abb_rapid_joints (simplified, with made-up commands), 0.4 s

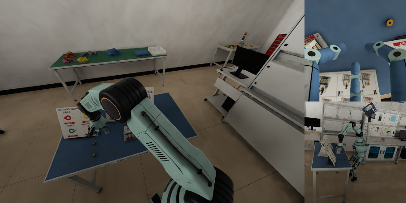R joints -23 42 79 -4 53 4, 535 230 127, 0 -1 -100, 93 37 0, 38, tips 0 -27 146, 24 13 146, -23 14 146. Torso joints 290. Base. Camera 40 163 748, 61 -41 -68, -56 -83 0
MoveAbsJ [-23.0,41.9,79.2,-3.9,52.7,3.7], v10, fine, tool0;
g_MoveTo 38.2;
Set_thumb [0.0,-27.0,146.4];
Set_index [23.7,13.5,146.3];
Set_middle [-23.3,13.6,146.0];
Set_torso [290.1];
Set_base [0.0,0.0,0.0];

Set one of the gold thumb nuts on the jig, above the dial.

MoveAbsJ [-28.8,57.5,57.4,-4.1,58.9,12.9], v300, fine, tool0;
g_MoveTo 25.8;
Set_thumb [0.0,-24.9,146.1];
Set_index [21.1,12.2,147.0];
Set_middle [-20.8,11.2,146.1];
Set_base [0.1,0.0,0.0];
